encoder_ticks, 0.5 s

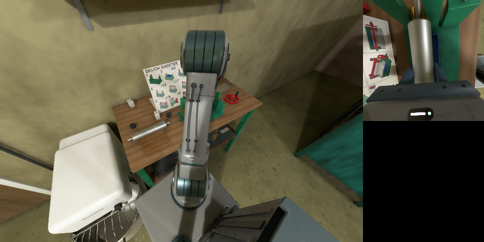R joints 43 22 -5 113 -4 32 -125, 394 -380 84, 12 -22 -97, -98 14 -15, 49. Torso joints 478. Base. Head -38 50. Camera -15 102 635, 51 -40 -76, -62 -78 0
2539,2293,1995,3331,2004,2409,621,49,478,0,0,2048,1612,2614

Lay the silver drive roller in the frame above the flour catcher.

2540,2294,1995,3333,2004,2408,620,71,478,0,0,2048,1612,2614
